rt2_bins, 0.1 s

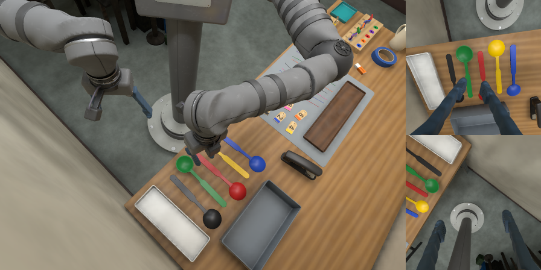R 473 -136 228, 0 0 -100, 8 -100 0, 124. L 567 99 165, 5 6 -100, -54 84 2, 30. Camera 760 47 787, -39 7 -92, -4 99 9

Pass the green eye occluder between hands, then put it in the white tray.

0 128 128 128 128 128 128 0 133 127 110 128 126 140 193
